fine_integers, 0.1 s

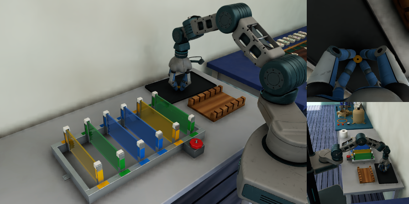R 589 -339 24, 0 0 -100, 28 96 -1, 21, tips 0 -20 157, 20 0 157, 0 19 157, -20 0 156. Base. Camera 101 764 692, 42 -73 -54, -86 -51 2
58948,-33933,2416,-4474,-31063,77,2061,0,-2024,15726,2016,0,15671,0,1938,15701,-2013,0,15648,0,0,0

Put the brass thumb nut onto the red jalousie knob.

58951,-33940,2303,-4476,-31048,70,181,0,-124,14426,-1084,0,13571,0,-1162,13501,1087,0,13548,-1,1,3
